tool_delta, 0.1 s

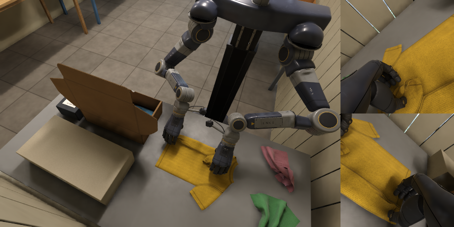R 55 838 455, -1 100 0, -40 0 -91, 35, tips 15 22 124, 21 72 126, 4 72 125, -13 72 122, -27 73 109. L 234 836 322, 0 100 0, 40 0 91, 35, tips 15 -22 125, 21 -71 125, 4 -71 125, -12 -71 122, -28 -74 109. Base. Camera 1642, 3 81 59, 100 -4 0

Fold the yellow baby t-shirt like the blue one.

R501505501500500500499t500500499i500500500m500500500r500500499l500500500 L500496500500500500499t500500500i500500500m501501500r500500500l500500500 B500500500
